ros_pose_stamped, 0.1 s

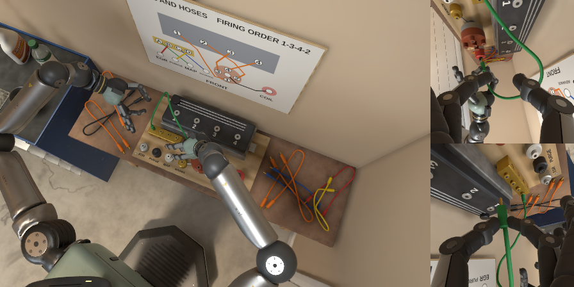R 576 142 244, 16 57 -81, -95 31 2, 5, tips 0 -11 143, 23 78 145, 0 12 146, -23 78 145. L 573 332 310, 32 -69 -65, 94 19 26, 26, tips 0 23 145, 23 -100 131, 0 -21 147, -23 -99 132. Base. Camera 359 -139 1309, 24 18 -96, 59 -81 0
right_pose: {position: {x: 0.5764, y: 0.1424, z: 0.2435}, orientation: {x: -0.557, y: 0.771, z: 0.191, w: 0.244}}
right_gripper: {position: 0.0049}
right_thumb: {thumb_x: 0.0000, thumb_y: -0.0107, thumb_z: 0.1432}
right_index: {index_x: 0.0230, index_y: 0.0776, index_z: 0.1450}
right_middle: {middle_x: 0.0000, middle_y: 0.0119, middle_z: 0.1456}
right_ring: {ring_x: -0.0230, ring_y: 0.0777, ring_z: 0.1451}
left_pose: {position: {x: 0.5733, y: 0.3321, z: 0.3097}, orientation: {x: 0.615, y: 0.668, z: -0.158, w: 0.387}}
left_gripper: {position: 0.0258}
left_thumb: {thumb_x: 0.0000, thumb_y: 0.0230, thumb_z: 0.1448}
left_index: {index_x: 0.0230, index_y: -0.1002, index_z: 0.1313}
left_middle: {middle_x: 0.0000, middle_y: -0.0205, middle_z: 0.1469}
left_ring: {ring_x: -0.0230, ring_y: -0.0993, ring_z: 0.1321}
base: {forward: 0.0000, left: 0.0000, turn_left: 0.000}

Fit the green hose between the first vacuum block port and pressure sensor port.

right_pose: {position: {x: 0.5430, y: 0.1716, z: 0.2155}, orientation: {x: -0.557, y: 0.771, z: 0.191, w: 0.243}}
right_gripper: {position: 0.0000}
right_thumb: {thumb_x: 0.0000, thumb_y: 0.0244, thumb_z: 0.1197}
right_index: {index_x: 0.0230, index_y: 0.0773, index_z: 0.1452}
right_middle: {middle_x: 0.0000, middle_y: -0.0411, middle_z: 0.0906}
right_ring: {ring_x: -0.0230, ring_y: 0.0781, ring_z: 0.1446}
left_pose: {position: {x: 0.5747, y: 0.3287, z: 0.3147}, orientation: {x: 0.622, y: 0.659, z: -0.151, w: 0.394}}
left_gripper: {position: 0.0254}
left_index: {index_x: 0.0230, index_y: -0.1026, index_z: 0.1291}
left_middle: {middle_x: 0.0000, middle_y: -0.0211, middle_z: 0.1468}
left_ring: {ring_x: -0.0230, ring_y: -0.1023, ring_z: 0.1291}
